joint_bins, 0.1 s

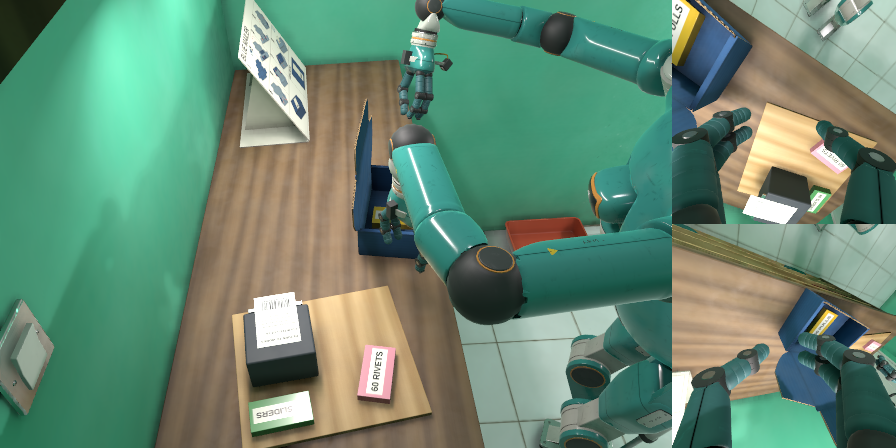R joints 82 59 -42 66 100 -91 -109, 603 -245 168, 5 46 -89, -70 65 30, 32, tips 0 -25 145, 12 24 146, -12 23 147. L joints 99 64 -73 104 96 -87 23, 484 174 141, 2 -2 -100, -77 63 -3, 72, tips 0 45 145, 12 -44 146, -12 -44 147. Torso joints 451. Base. Camera 284 902 907, 31 -67 -68, -93 -37 -6

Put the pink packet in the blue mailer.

127 128 128 127 128 128 128 64 128 128 128 128 128 128 128 128 128 123 142 128 130 129 130 140 146 128 128 128 128 128 128 128 128 128 129 128 128 128
